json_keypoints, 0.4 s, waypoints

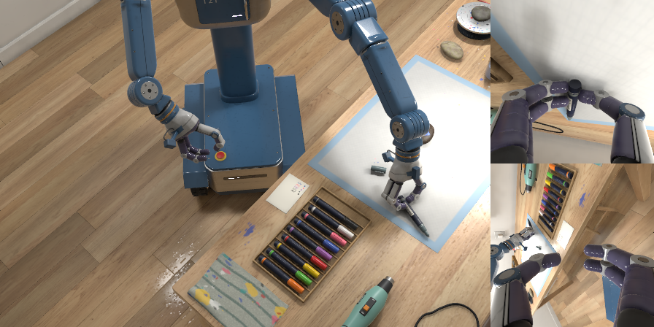R 666 -44 910, 33 61 -72, -9 -74 -67, 30, tips 0 -24 130, 12 23 131, -12 23 131. L 775 446 756, 44 0 -90, -39 90 -19, 10, tips 0 16 129, 12 -12 131, -12 -12 131. Camera 1429 87 1984, -56 -4 -83, 5 100 -8
{"right": {"points": [626.4, -116.8, 996.2, 668.0, -25.0, 926.3, 663.5, -62.1, 892.9], "thumb": [0.0, -23.9, 129.5], "index": [11.5, 23.4, 130.6], "middle": [-11.5, 23.4, 130.6]}, "left": {"points": [722.3, 445.5, 863.7, 769.1, 459.6, 753.1, 780.9, 432.2, 758.7], "thumb": [0.0, 15.7, 129.3], "index": [11.5, -11.7, 131.2], "middle": [-11.5, -11.8, 131.1]}}

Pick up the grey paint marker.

{"right": {"points": [626.7, -116.3, 995.9, 668.3, -24.5, 926.0, 663.7, -61.8, 892.5], "thumb": [0.0, -23.7, 129.4], "index": [11.5, 23.6, 130.5], "middle": [-11.5, 23.6, 130.5]}, "left": {"points": [678.1, 438.3, 866.3, 717.6, 463.0, 755.3, 731.2, 448.7, 758.7], "thumb": [0.0, 9.5, 126.4], "index": [11.5, -6.0, 128.5], "middle": [-11.5, -6.0, 128.5]}}
